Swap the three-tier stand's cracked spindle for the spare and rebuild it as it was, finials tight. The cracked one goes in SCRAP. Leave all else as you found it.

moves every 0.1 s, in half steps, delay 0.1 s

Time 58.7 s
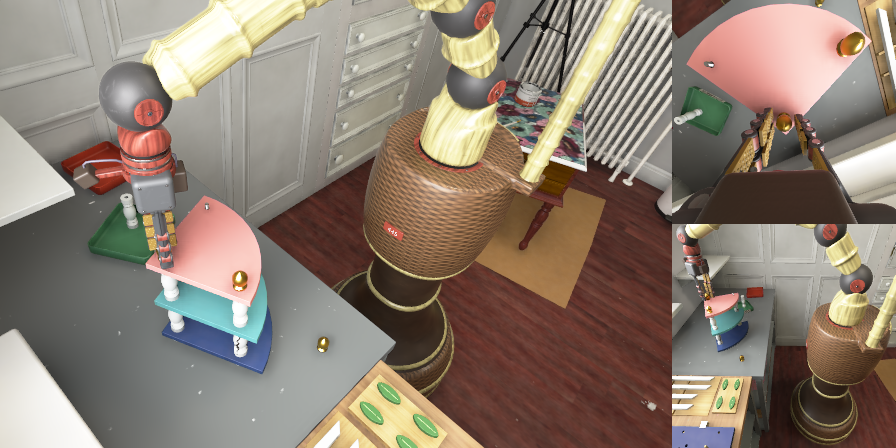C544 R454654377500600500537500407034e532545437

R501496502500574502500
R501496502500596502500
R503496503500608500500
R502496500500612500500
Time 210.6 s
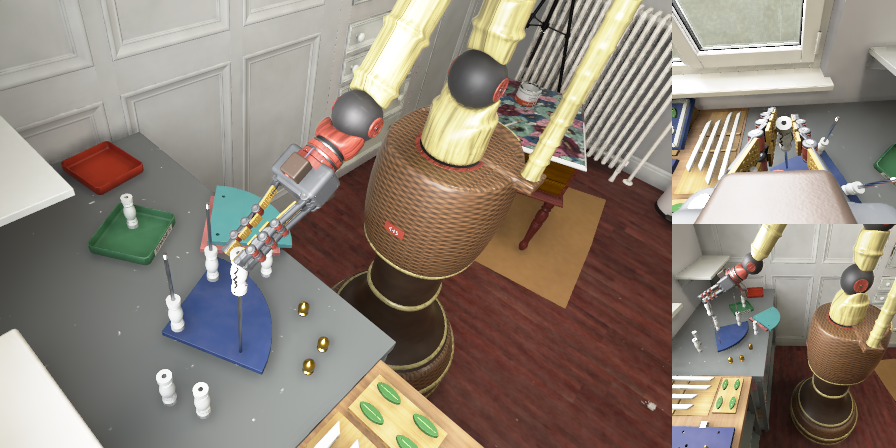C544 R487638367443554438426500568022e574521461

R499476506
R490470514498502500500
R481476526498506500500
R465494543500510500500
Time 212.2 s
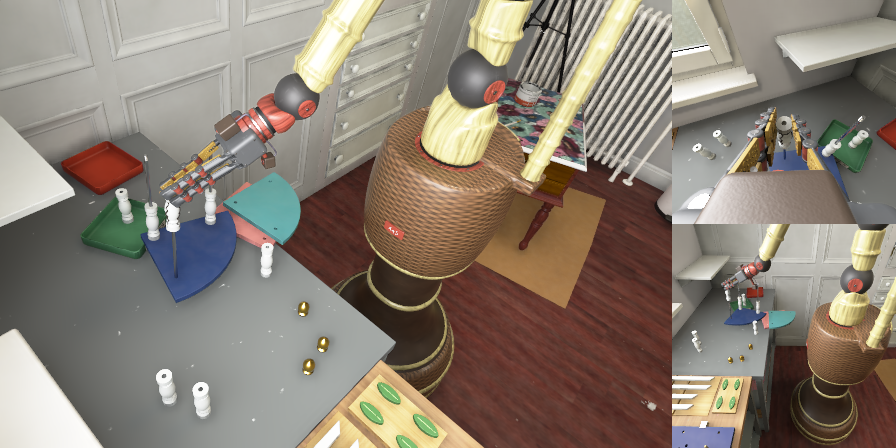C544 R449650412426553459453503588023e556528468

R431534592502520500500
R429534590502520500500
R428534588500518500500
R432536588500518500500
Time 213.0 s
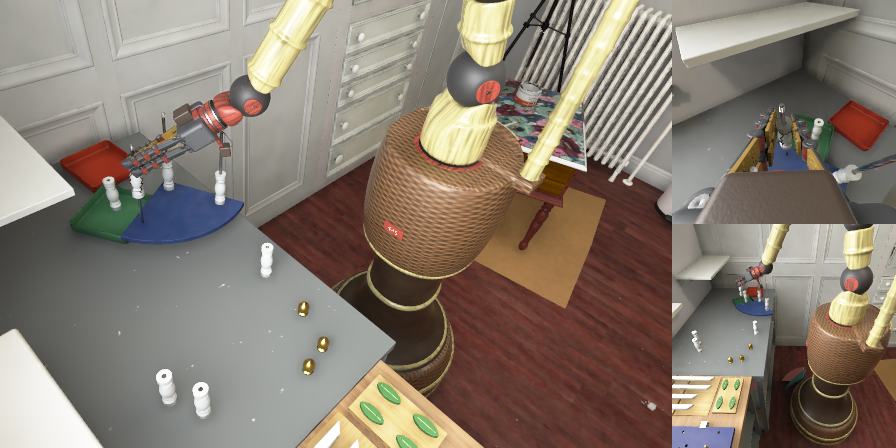C544 R420665447418554479476501597022e535541474

R432532587500516500500
R430532586500516500500
R432536587502514500500
R429536592505514503500
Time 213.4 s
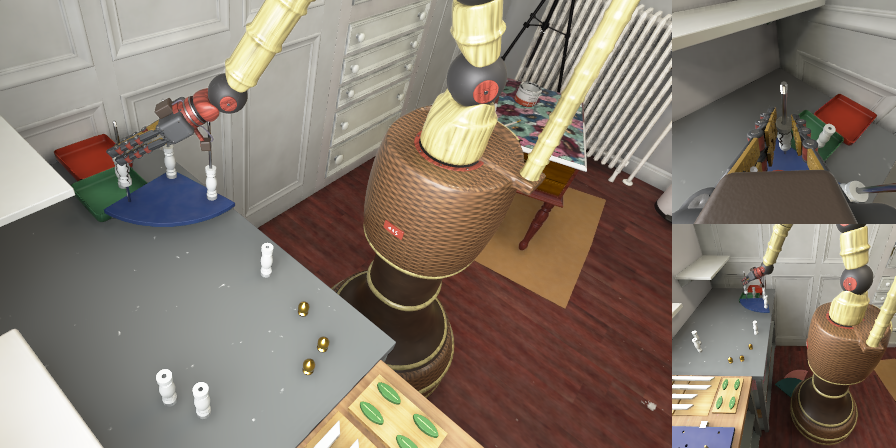C544 R407672463417555487486504599023e525549480

R430540594510514502500
R432542597510514502500
R432546597509514504500
R435548589509512506500
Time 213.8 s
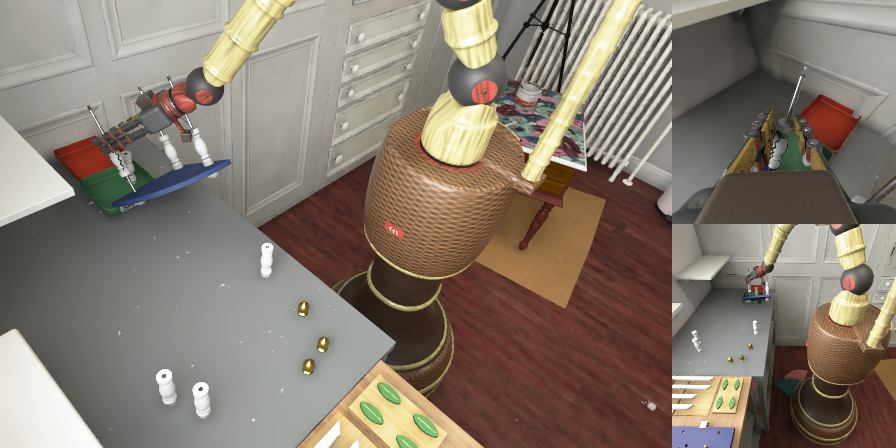C544 R392678479418556494496505600031e516558487

R438528578510508509500
R446512563512504509500
R473530543
R489530522507500506500
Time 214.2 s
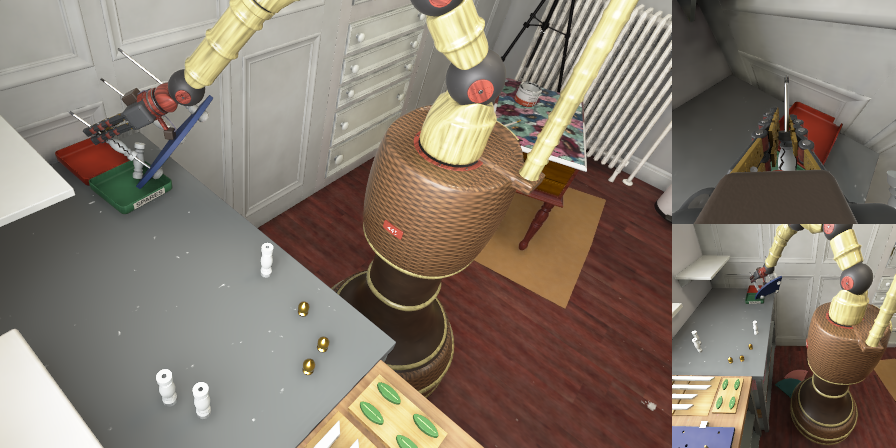C544 R381686494417555501504505600015e508569493

R498536508
R501534502
hold
hold
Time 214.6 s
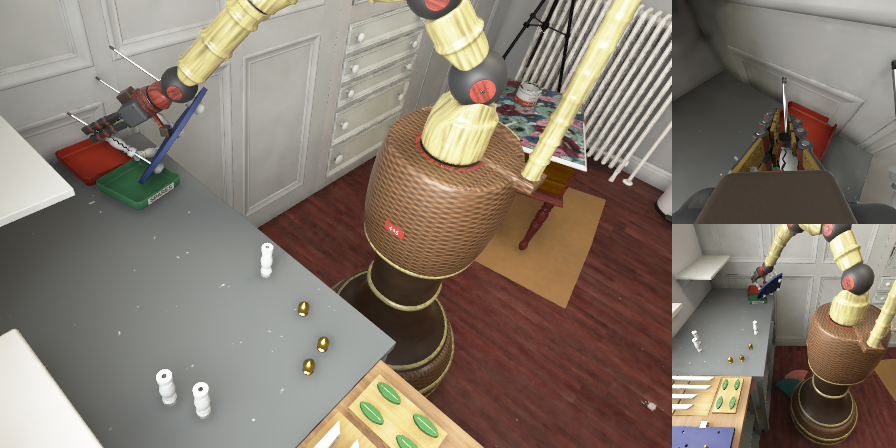C544 R378688498420559504506502600013e506571493

hold
hold
hold
hold
R505522503503496513500
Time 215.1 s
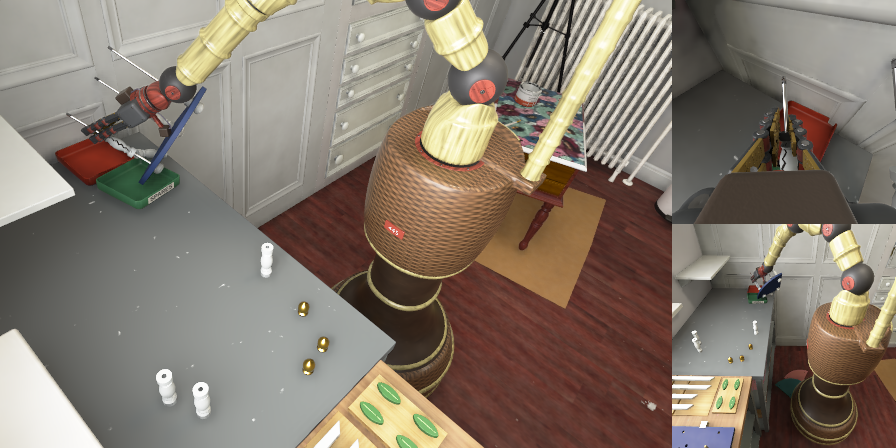C544 R378688498420560504506502600013e506571493

R503518503502496511500
R503514503502498509500
R501506502501498506500
R502500500499498504500
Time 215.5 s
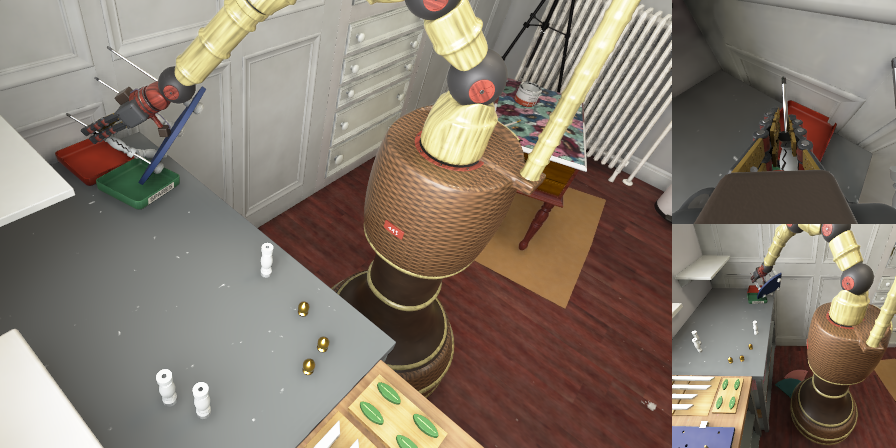C544 R377688498420560505507501600013e506571492

R506492499
R510486500501496506500
R515480499502496509500
R515478497504496509500
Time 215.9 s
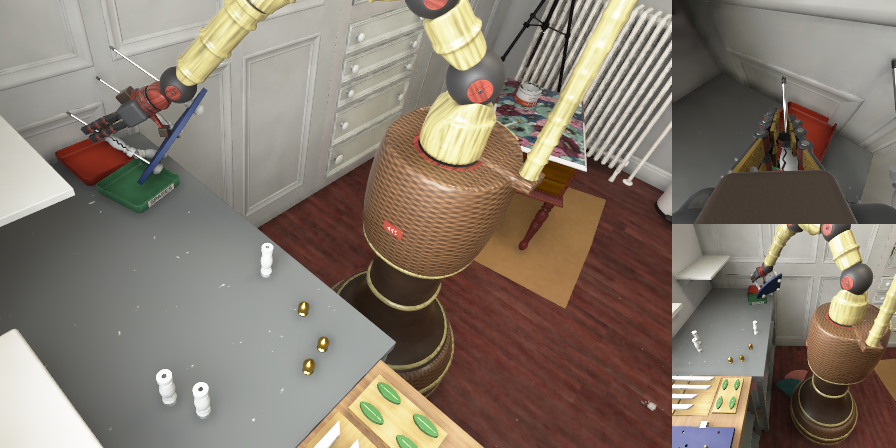C544 R378687498419558504508503600013e507570493

R515478497504498509500
R513478497504498509500
R511480496502498509500
R511480496502498509500
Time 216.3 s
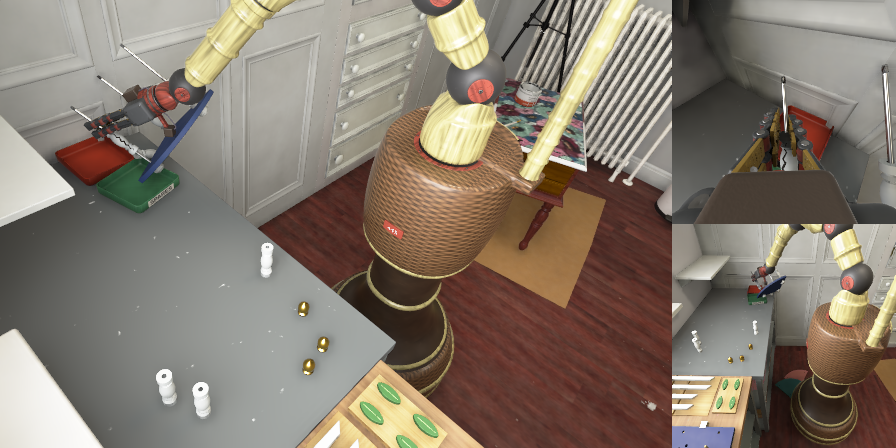C544 R380684498415553505507502600013e509568492

R509480496502498509500
R509484496502498507500
R505486497
R503488497
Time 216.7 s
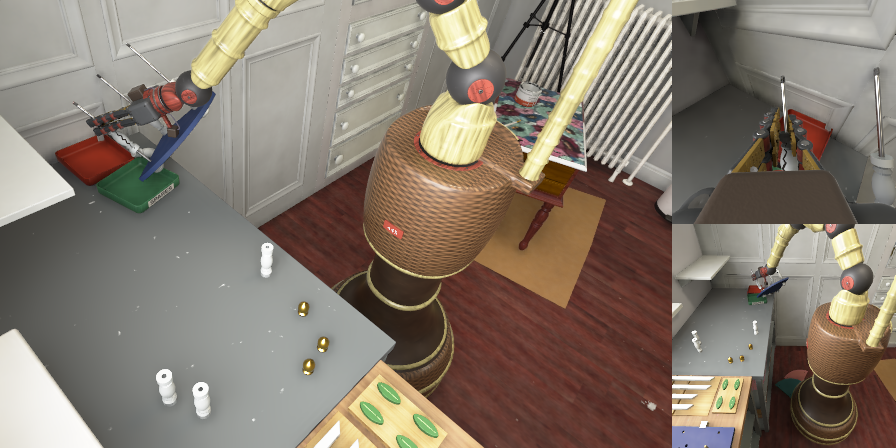C544 R382681498413549505507502600012e510566492

R503490497501500502500
hold
hold
hold
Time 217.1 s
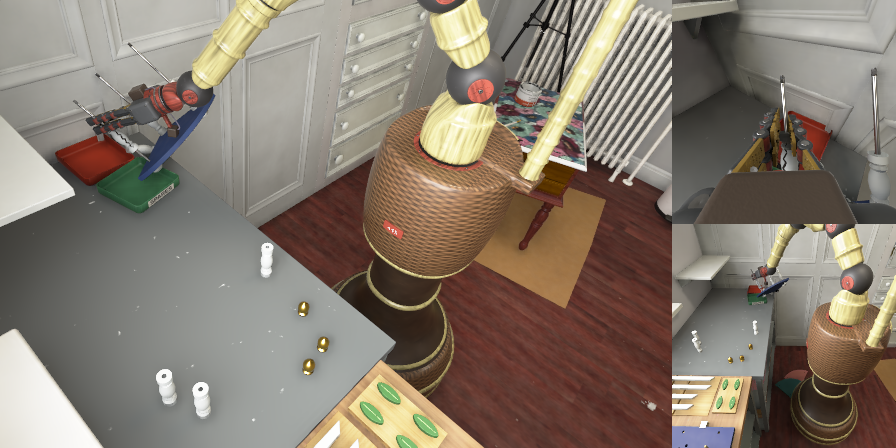C544 R382680497412548505507502600012e511566492

hold
hold
hold
hold
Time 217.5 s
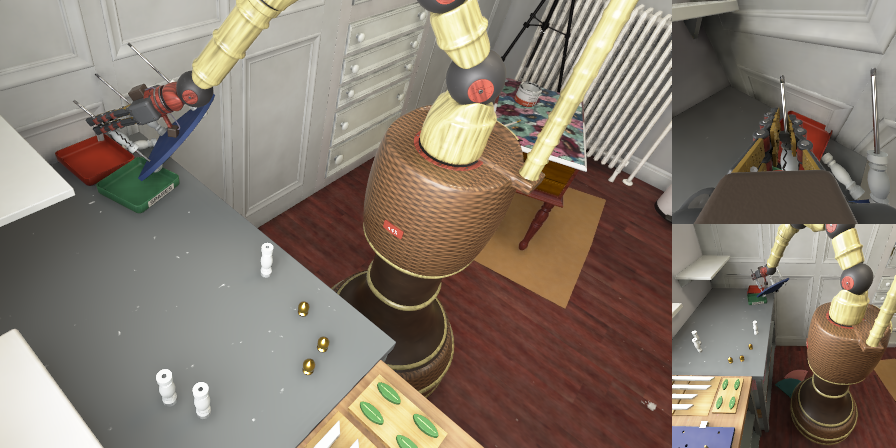C544 R382680497412548505507502600012e511566492

hold
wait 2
R504494501501500502500
R508492500501500504500
R510490500500500508500
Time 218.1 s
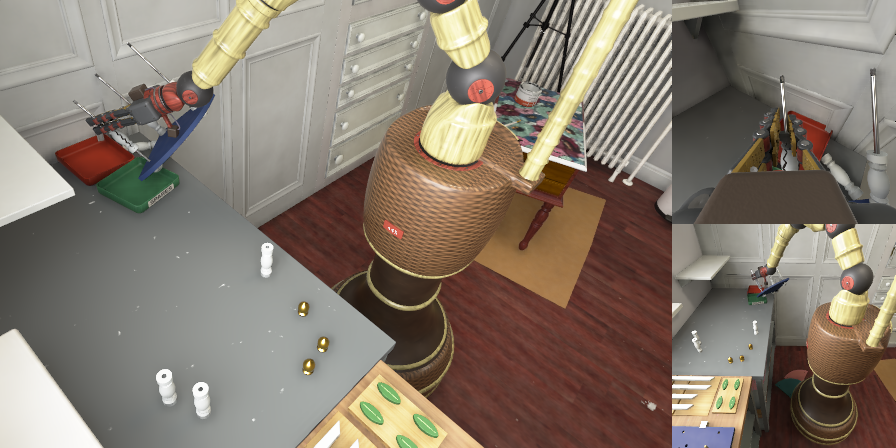C544 R382680497412548505507502600012e511566492

R515488499500500510500
R516486500501500513500
R516486500501500513500
R516486500501500513500
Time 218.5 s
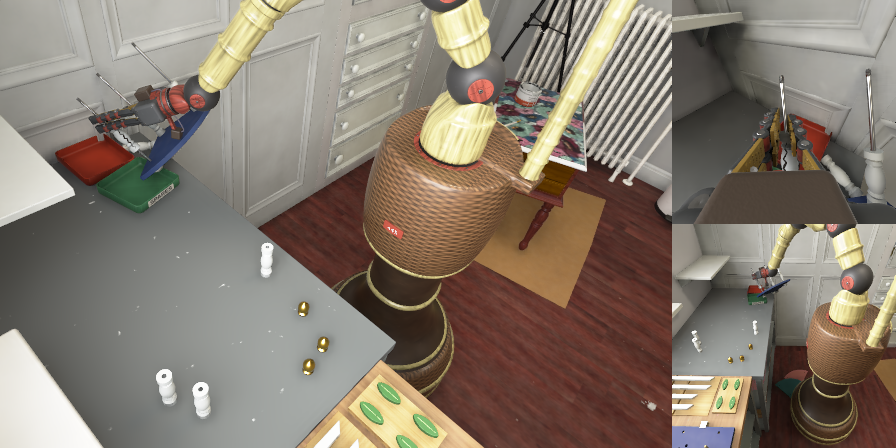C544 R385679497409542504506503600012e512566492

R516486500501500515500
R518484500503500515500
R518484500503500515500
R519484498501500515500
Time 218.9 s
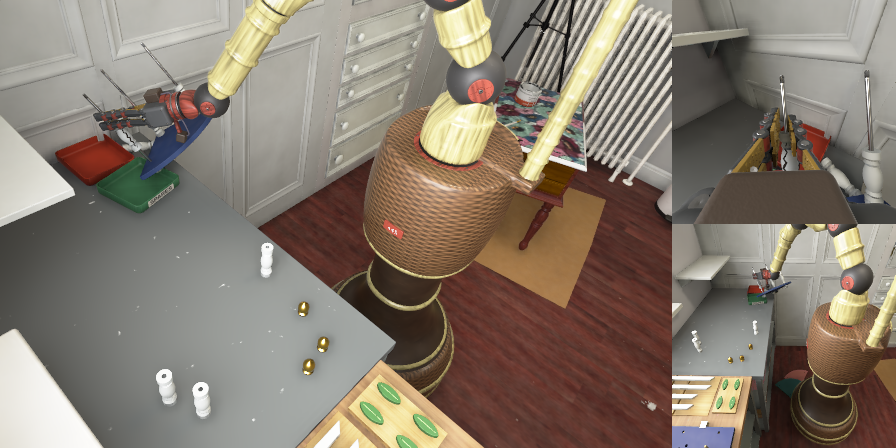C544 R388676497406533504506503600012e513567492

R519484498501500515500
R521484497501500513500
R521486497501500513500
R519484496501500513500
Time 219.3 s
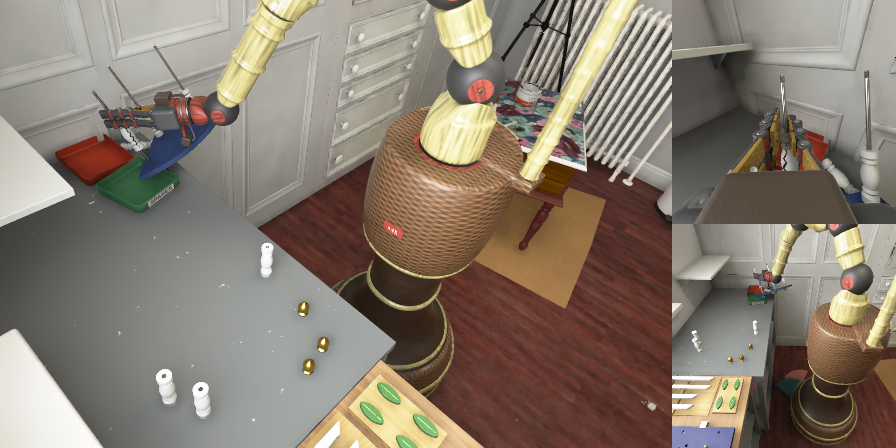C544 R391674496403523505506503600012e514568492

R519488496503500513500
R519486496503500513500
R519486496501500513500
R519484496501500513500
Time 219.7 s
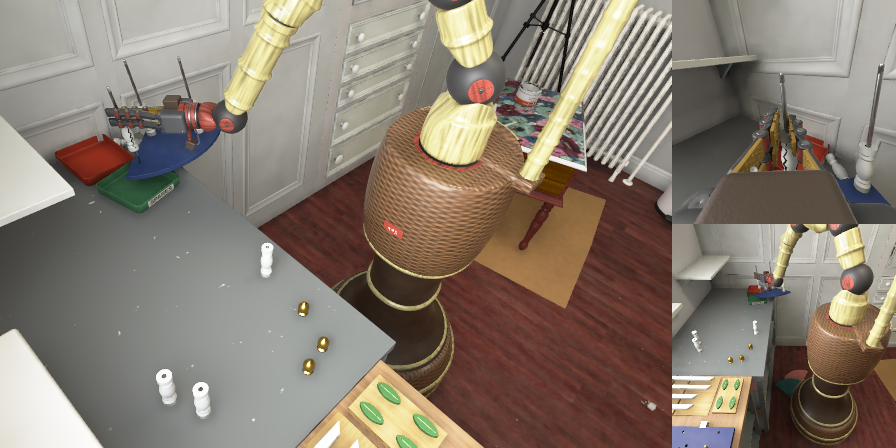C544 R395672496401514505506503600013e514570491

R517484498504500511500
R515488497504500509500
R511490498502500507500
R509492498
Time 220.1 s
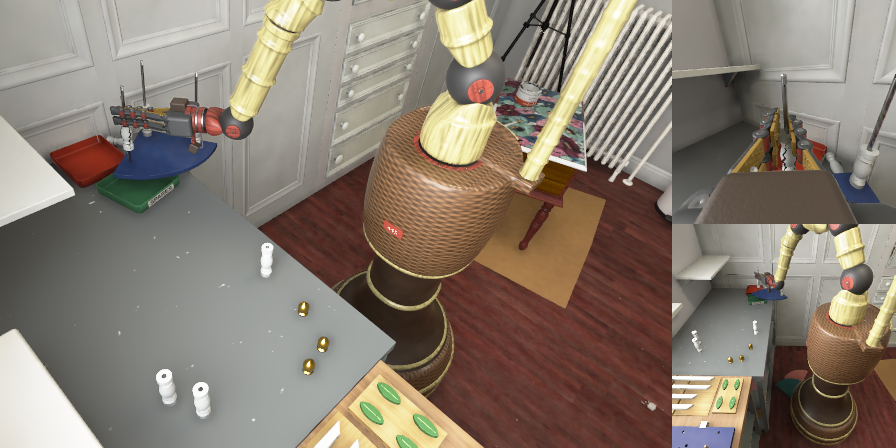C544 R398670495400507505505504600012e515571491

R506494499501502502500
Re487506495
hold
hold
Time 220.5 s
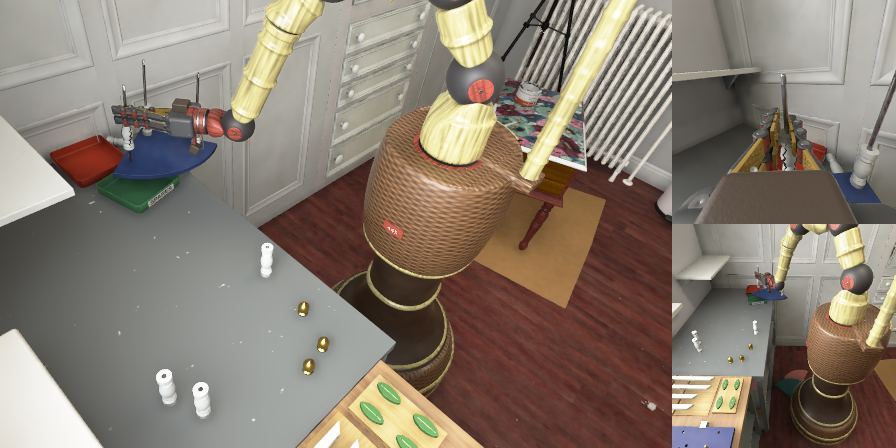C544 R399670495400505505506505600012e514571491

hold
hold
hold
hold
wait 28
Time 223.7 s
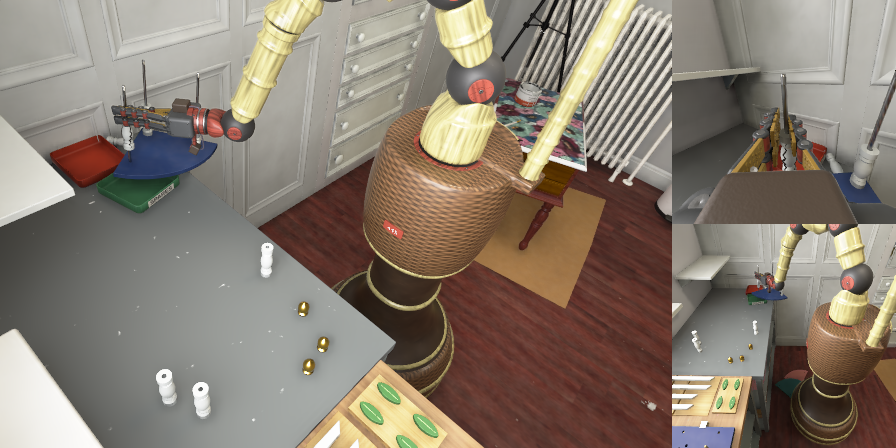C544 R399670495400505505506505600012e514571491

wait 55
R504494499503500503500
R508492500503500505500
R510490500502500507500
R515488499502500509500
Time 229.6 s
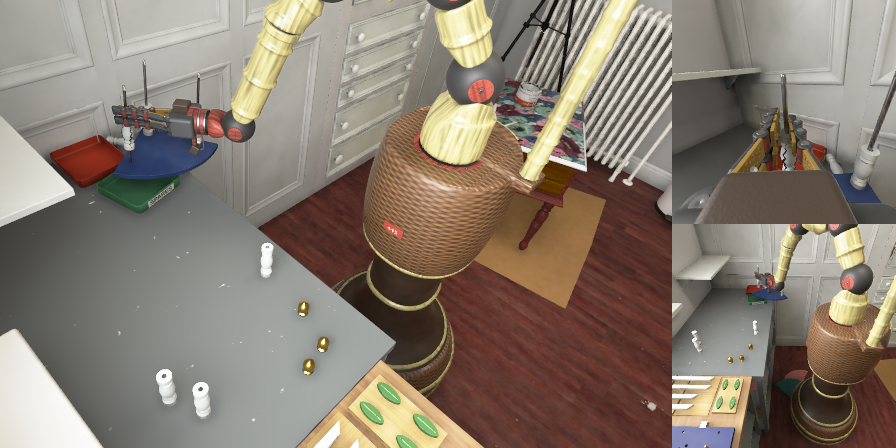C544 R399670495400505505505504600012e514572491

R519488498504500511500
R523486499503500513500
R525484500503500513500
R525484500503502513500
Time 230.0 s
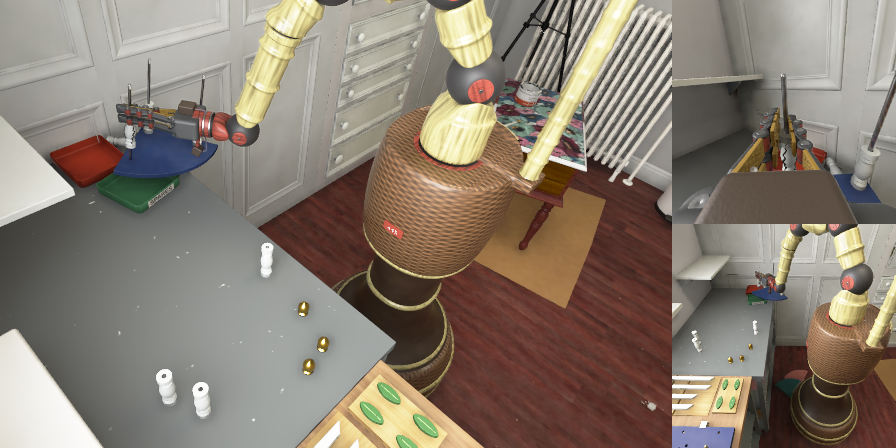C544 R402668495400497505505504600012e514573491

R525484498503502515500
R525482498503500515500
R525482498503500515500
R525480500503502515500
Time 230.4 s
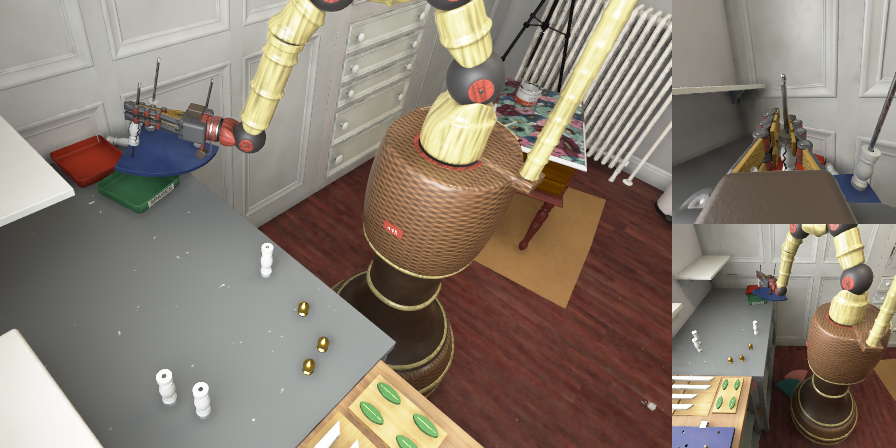C544 R406666494401489505505504600012e514576490

R525480500503502515500
R525478500501500515500
R519476498502500511500
R513472499502500509500
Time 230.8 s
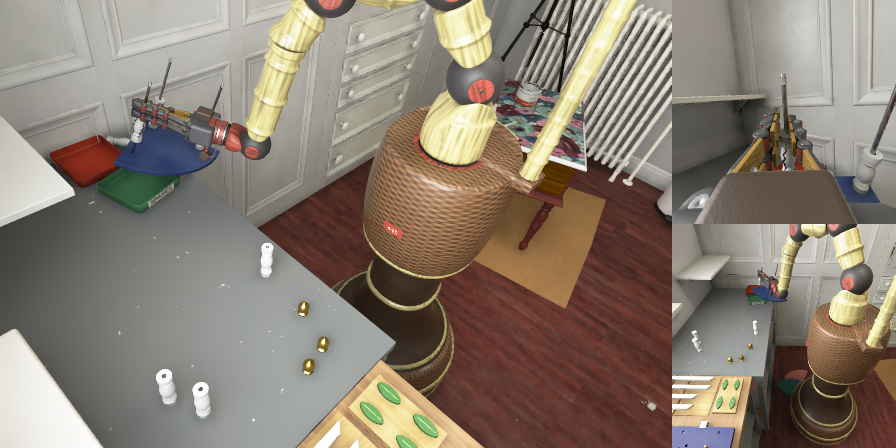C544 R411663494402479506505505600012e515579490

R507470498
R505472497503500503500
R503472497503500503500
R503476497
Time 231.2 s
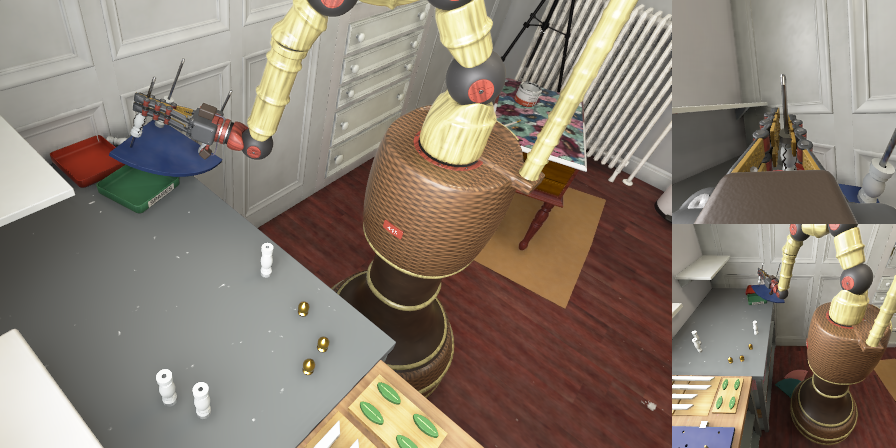C544 R413659494403475506505505600013e516577490

R502480499
R502484500
R504490501
hold
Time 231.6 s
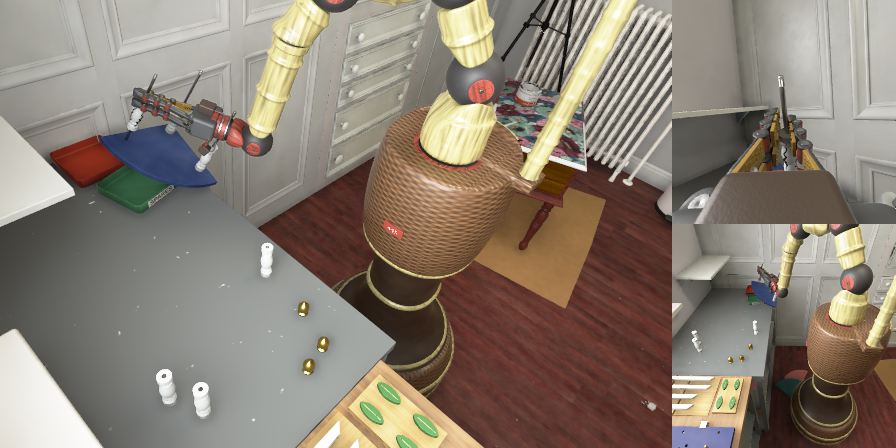C544 R413656493404474506505504600012e516575490

hold
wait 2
R504492499
R506490499501500502500
R510488500501500504500
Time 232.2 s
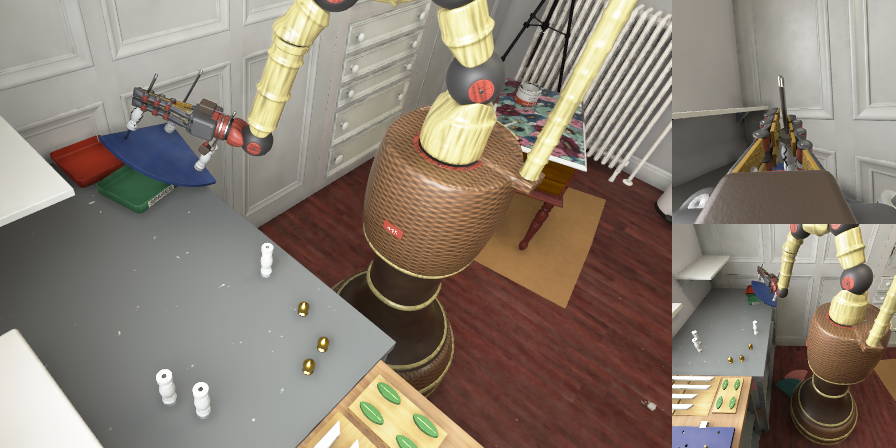C544 R413656493404474506505504600012e516575490

R515486499501500506500
R518482500501500506500
R521478499502500509500
R523474499504500509500
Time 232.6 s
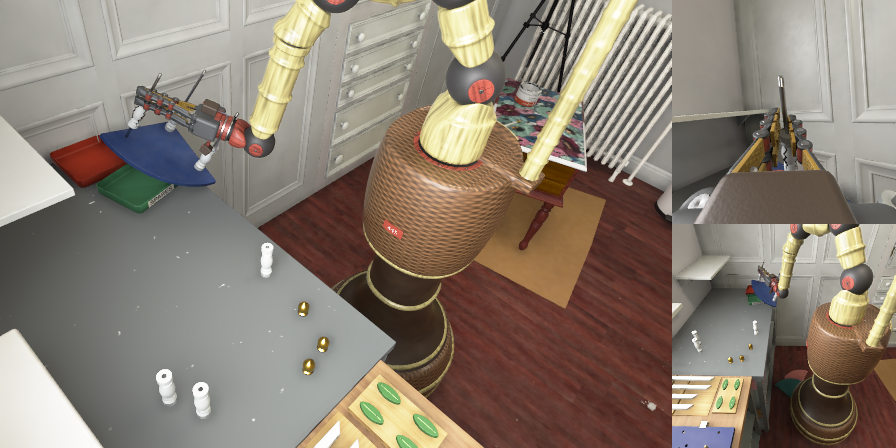C544 R414655493405471506504504600012e517576489

R523476499502500511500
R520476494502500509500
R517476490501500506500
R514472485
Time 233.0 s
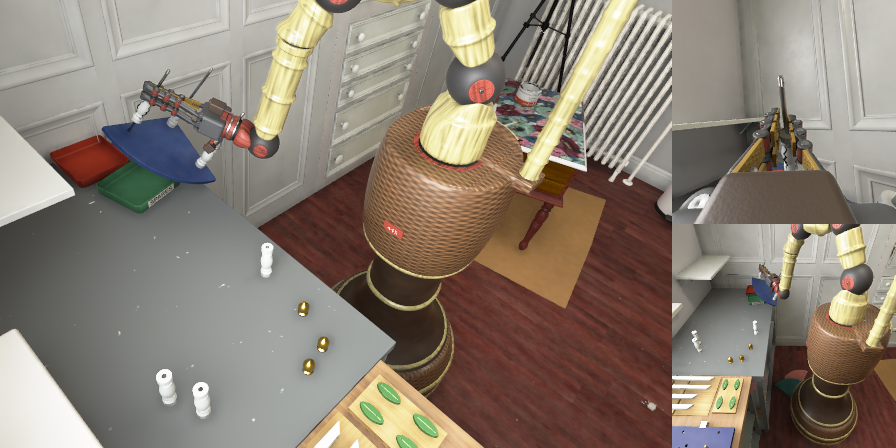C544 R419651493407465505504504600012e518576489

R512472484501500502500
R510472484501500502500
R508476485
R507476487501500502500
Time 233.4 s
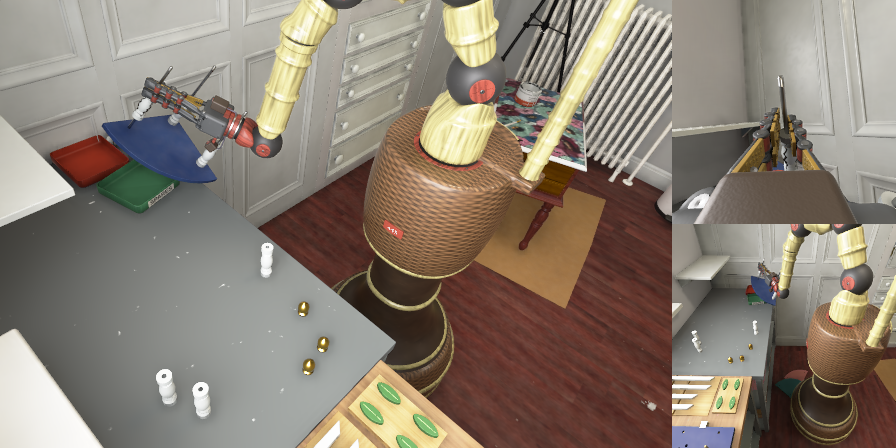C544 R421647490407463505504504600012e520572487

R506480491
R506484493501500502500
R505488495
hold
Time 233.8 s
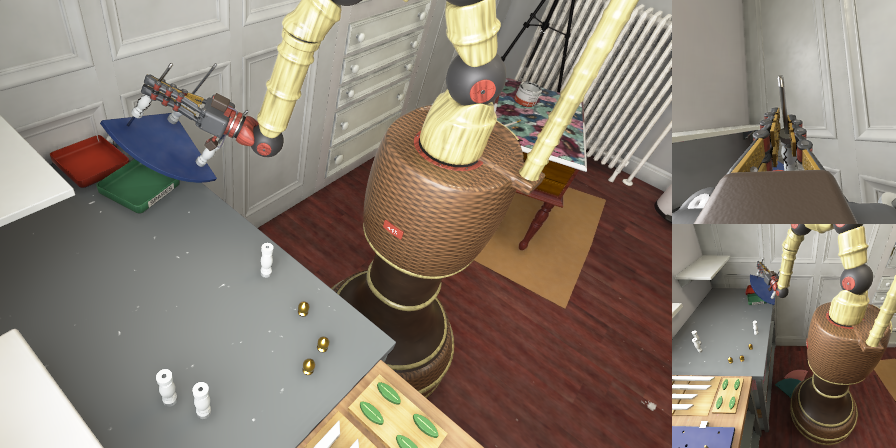C544 R422644488407463505504504600012e521570486

hold
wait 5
R504492499
R505492497
hold
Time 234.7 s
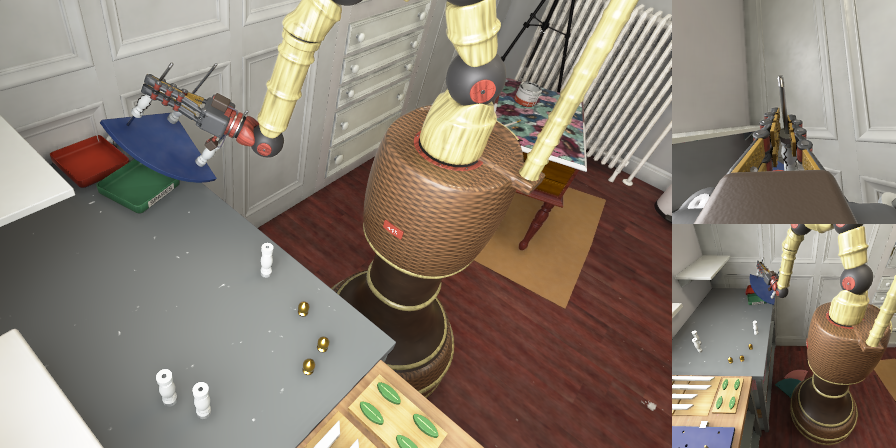C544 R422643487408462505504504600012e521570485

hold
hold
R505494497
R507494489502498500500
R511494480502496500500
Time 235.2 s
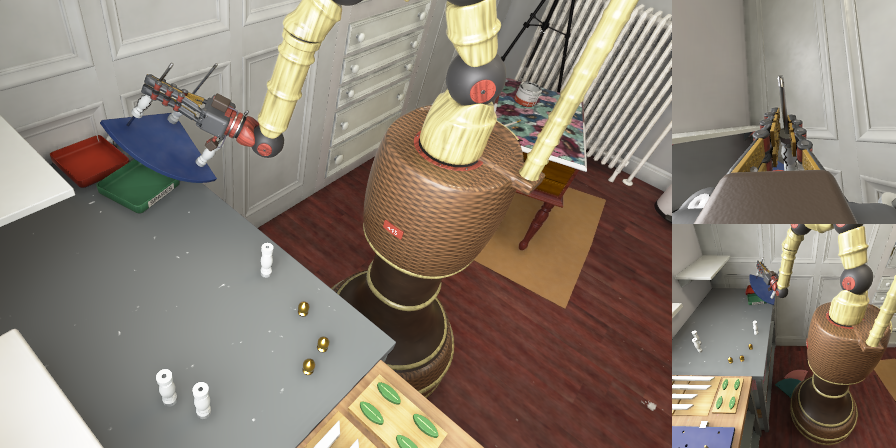C544 R422643487408462505504504600012e521570485

R513494470501494502500
R518494461500492502500
R520494451500490500500
R521494447502490500500
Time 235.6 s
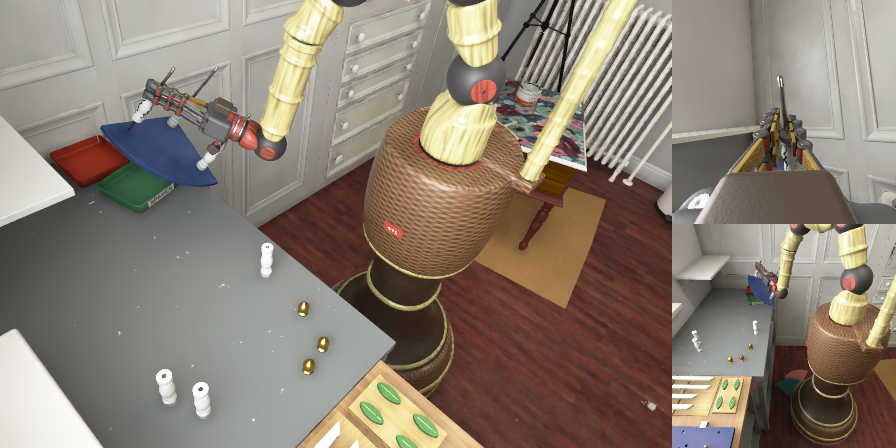C544 R424644481408462502501504600012e522570483

R523494446502490500500
R524496444501490502500
R522494444501490502500
R522494444501488502500
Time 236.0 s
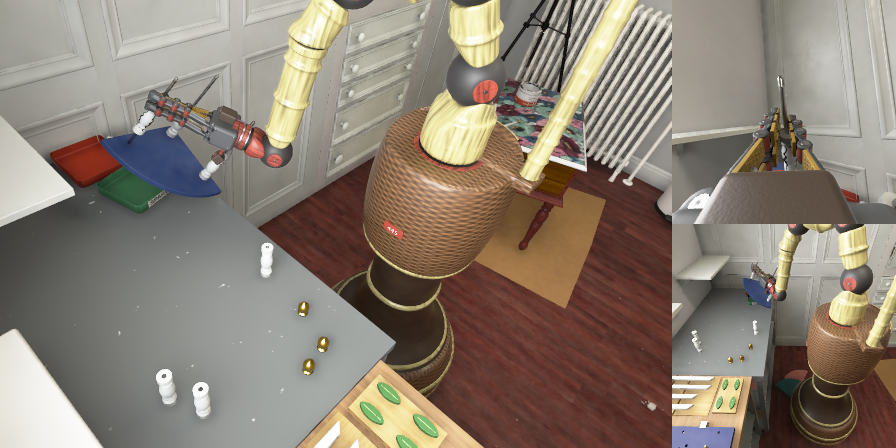C544 R429643471407462496494504600012e523569478

R521492445502488500500
R520494449500484500500
R520494451502478500500
R517496453501474502500
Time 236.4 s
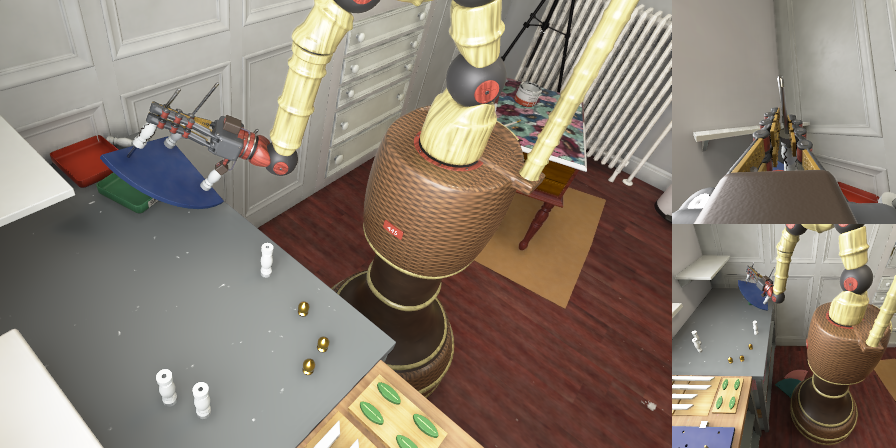C544 R432643461408462490487504599012e525569474

R517496455501472502500
R515496454502472500500
R517496455502472500500
R517494455501472502500
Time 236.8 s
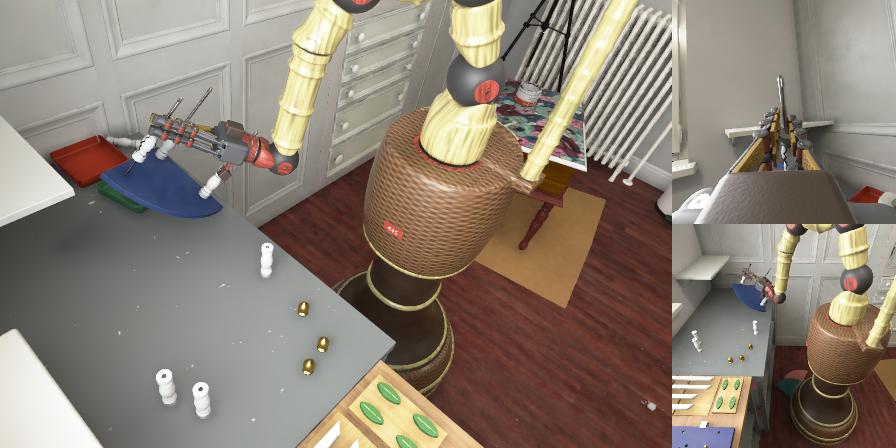C544 R435644450412462472468504595012e525569475

R517496455501472502500
R515496454502472500500
R515496454502472500500
R517496455501472502500
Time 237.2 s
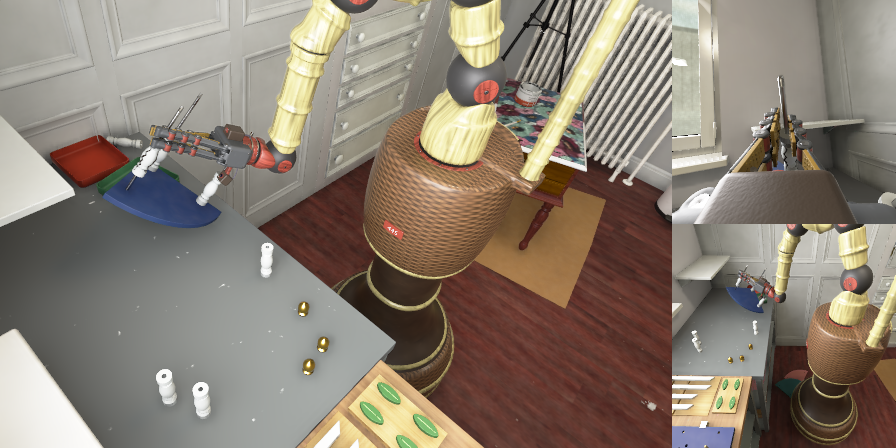C544 R438644441419461456450504587012e524570477

R519496455501472502500
R518496457502472500500
R519494463502474500500
R513492479501482502500
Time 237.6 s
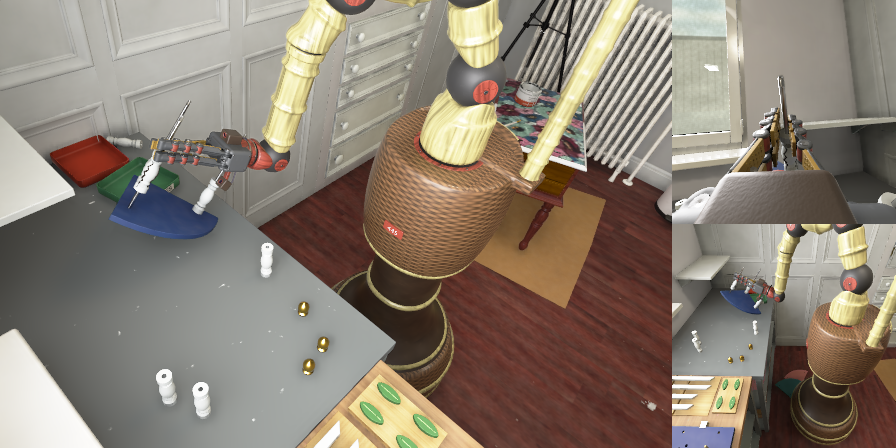C544 R441645432429461441435504576012e522571478

hold
hold
hold
hold
